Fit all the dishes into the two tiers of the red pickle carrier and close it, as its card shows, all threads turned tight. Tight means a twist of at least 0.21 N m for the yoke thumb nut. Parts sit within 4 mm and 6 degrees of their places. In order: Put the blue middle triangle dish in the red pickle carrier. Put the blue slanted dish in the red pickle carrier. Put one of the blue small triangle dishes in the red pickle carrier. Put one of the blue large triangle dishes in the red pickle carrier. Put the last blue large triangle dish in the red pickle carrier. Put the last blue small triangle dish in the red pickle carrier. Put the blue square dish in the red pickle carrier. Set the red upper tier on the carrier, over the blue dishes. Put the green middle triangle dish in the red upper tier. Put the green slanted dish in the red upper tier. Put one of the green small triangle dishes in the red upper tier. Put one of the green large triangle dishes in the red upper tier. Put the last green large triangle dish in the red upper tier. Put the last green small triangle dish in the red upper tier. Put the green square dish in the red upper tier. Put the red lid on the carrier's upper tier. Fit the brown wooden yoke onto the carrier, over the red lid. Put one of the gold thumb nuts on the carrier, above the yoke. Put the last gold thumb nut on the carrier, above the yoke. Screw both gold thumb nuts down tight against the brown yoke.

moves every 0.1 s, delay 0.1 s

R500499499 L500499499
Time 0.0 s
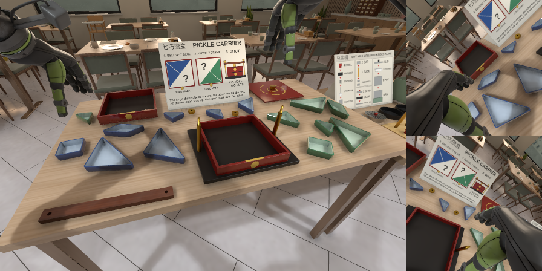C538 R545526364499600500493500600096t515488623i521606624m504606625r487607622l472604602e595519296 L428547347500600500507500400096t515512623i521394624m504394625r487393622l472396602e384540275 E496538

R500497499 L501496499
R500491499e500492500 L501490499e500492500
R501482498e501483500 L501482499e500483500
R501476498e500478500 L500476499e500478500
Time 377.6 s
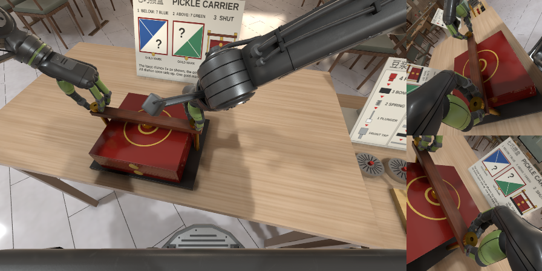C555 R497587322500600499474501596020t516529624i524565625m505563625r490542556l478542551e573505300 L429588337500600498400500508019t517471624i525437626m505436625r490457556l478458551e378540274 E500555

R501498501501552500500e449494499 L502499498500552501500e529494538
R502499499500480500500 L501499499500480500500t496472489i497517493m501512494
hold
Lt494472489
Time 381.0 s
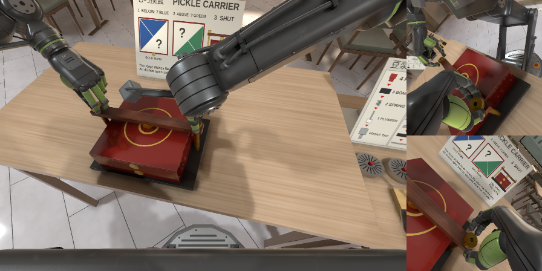C555 R497588322500600499494501600035t514522624i524572625m506571625r490542559l478541554e566504301 L429588337500600499416501554020t518471624i525437626m506437625r490457556l478458551e385540285 E500555

R501499498499448501500t501501500i499500501r500500504l500500503e547514496
R501499499500455501500r500500502l500500502e534508494 Lt488472488i497515495
R501499499500462501500r500500502
R501499499499466501500r500500502
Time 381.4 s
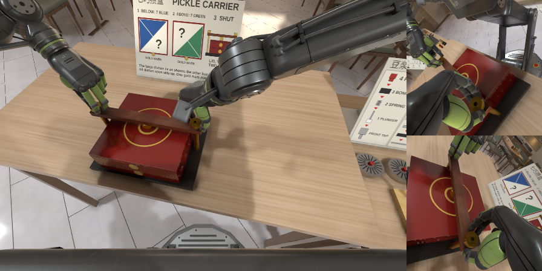C555 R497588322501600499429501571034t515522624i523571626m506572625r490541564l478540558e584509299 L429588337500600499416501554020t516472624i525436626m506437625r490457556l478458551e385540285 E500555

R501499499500466501500r500500502l501500501 Lt498475490i497516494
R500499499500467501500e518540512 Lt515475492i496518494m499514494
R499499499500467500500e515554517 Lt518482495i496518494m499513494
R500500499500464500500e507561518
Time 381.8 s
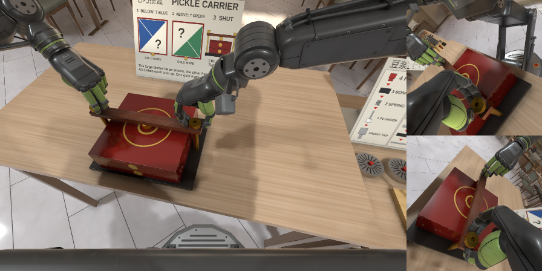C555 R496587322500600499404501528034t515522624i523571626m506572625r490541566l479539559e592519301 L429588337500600499416501555006t500460619i524438625m506441624r490457556l478458551e385540285 E500555

R500500498500459500500e496561518
R501500498500455500500 Lt516480493
R500500499500451500500
R499499499500448500500
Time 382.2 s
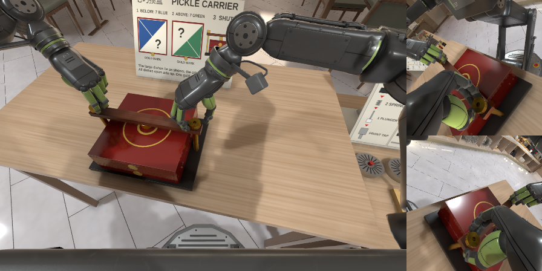C555 R497588321501600499406500466034t515522624i523571626m506572625r490541566l479539559e590542308 L430588337500600499417501555006t501461620i525438626m505442624r490457556l478458551e385540285 E500555

R499499499500446499500
R499499499501447499500e450498513
R499499499501446499500
R499498499501450499500e454493505
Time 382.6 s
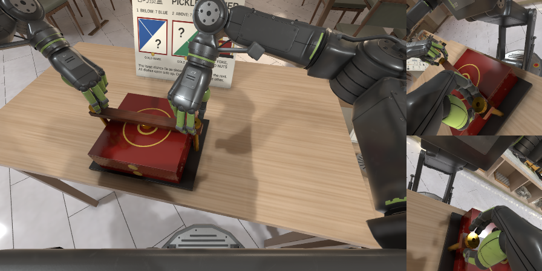C556 R497587321500600500459500409034t515522624i523571626m506572625r490541566l479539559e573547314 L430587337500600499417501555006t501461620i525438626m505442624r490457556l478458551e385540285 E500555

R499498499500458499500e461487502
R500498499501470499500e475481499
R501499499501485499500
hold
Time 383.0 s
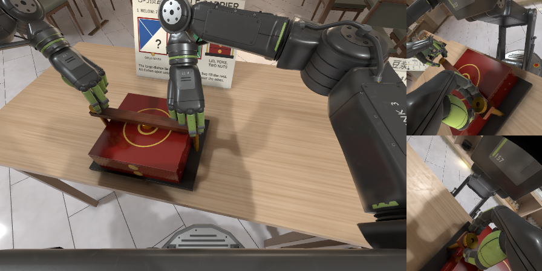C555 R496587321500600500512500401034t515522624i523571626m506572625r490541566l479539559e558542315 L430588337501600499417501555006t501461620i525438626m505442624r490457556l478458551e385540285 E500555

hold
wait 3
R500499498
R499499498
hold
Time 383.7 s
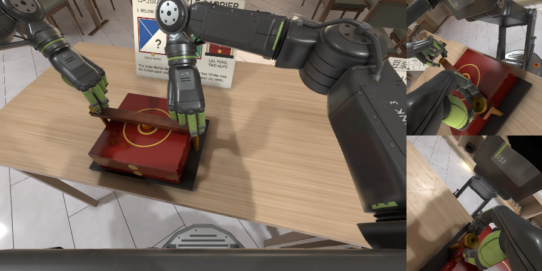C555 R496588321500600500513500401034t515522624i523571626m506572625r490541566l479539559e556542315 L430588337501600499417501555006t501461620i525438626m505442624r490457556l478458551e385540285 E500555

hold
hold
R501499499500501500500t500504500i500494500m501495500
R501499499500502500500
R500499498500503500500t500504500i500494499m500495500
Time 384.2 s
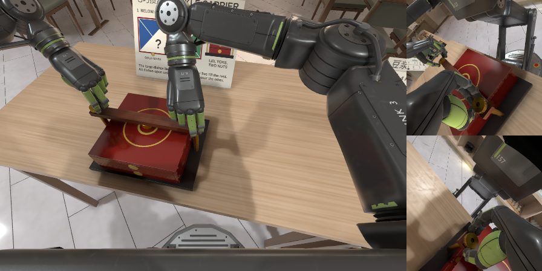C555 R496588321501600500512500401029t515524624i523568626m506569625r490541566l479539559e556542315 L430588337501600499417501555006t501461620i525438626m505442624r490457556l478458551e385540285 E500555

R500499498500506500500t500504500i500494500m500495500e505497499
R500499498501514500500t500499500i500495500m500495500
R500499498501525500500i500501500m500495500
R501500499500538501500t501512497i499495498m499495498r500500499l500500499e533502498
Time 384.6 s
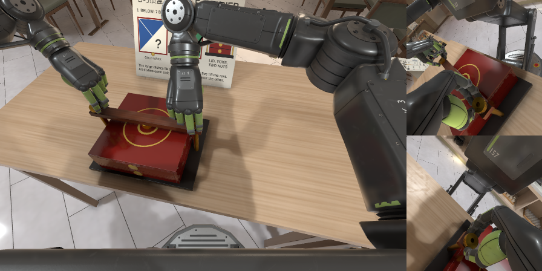C555 R496587321501600501496501400024t515524624i524563626m507564626r490541566l479539559e559541315 L430587337501600499417501555006t501461620i525438626m505442624r490457556l478458551e385540285 E500555

R501500500500547501500t502524493i498489496m499490495r500500497l500500497
R501499499501551500500t504532488i498484494m499485492e545494491
R501499498501552500500t506529489r500500497l501500497
R501499499501552501500t509529489i497484494r500500497e543486484
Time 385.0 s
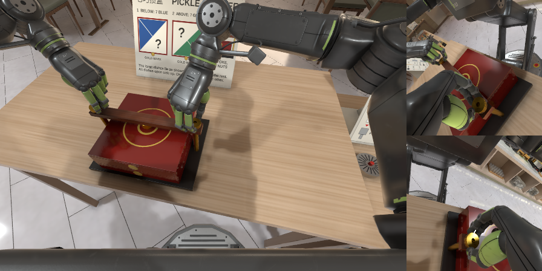C556 R496588321502600500432501426019t509528623i524562625m506563625r490541563l479539557e575540313 L430587337501600499417501555006t501461620i525438626m505442624r490457556l478458551e385540285 E500555

R500498499501550501500t512529490i497485495m499485493l501501498
R500498499500537501500t514528490m499484493r500500497l500500498
R500499499500481500500t517528490l500500498e488510507 L500499499500500500500
Rt519529490r500501497l500500498
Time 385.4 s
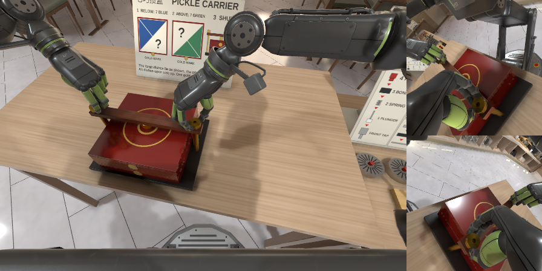C555 R496588321501600500404501471018t505530623i524561625m506565625r490540560l479540554e589533307 L430587337500600499417501555005t501461620i525439626m505442624r490457556l478458551e385540285 E500555

hold
Ri497484494m500487494r500501498l500501498
Lt514478492i496521493m500509497
R501499498500502500500
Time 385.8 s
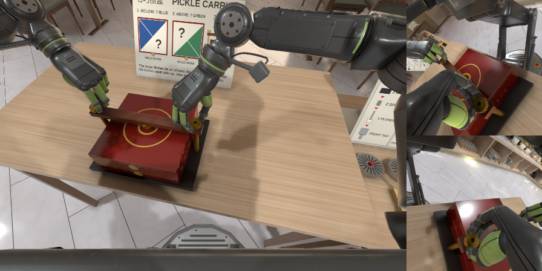C556 R496588321501600500414501449019t511528624i525562625m506562625r490541557l479541552e585537309 L430588337501600499417501555003t503461620i525438626m505446622r490457556l478458551e385540285 E500555

R501499497500506500500t513530488r499501499l500501499
R502500497500510500500 Lt514476491i494522492m500509496
R502500497500512500500
R501499497500513500500t515530488i495484493r500501499 Lt514475490i494523492m500509496
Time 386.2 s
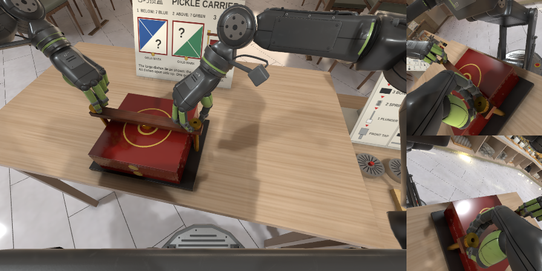C556 R496588321501600500409501458019t510528623i525561625m506563625r490542556l478542551e586536308 L431587337501600499417501555002t504461621i526438627m506449623r490457556l478458551e385540285 E500555

R501499497500511500500
R501499498500508500500t518530488m499485493 Lt513474489i495524491m499510495
hold
Rt520530488
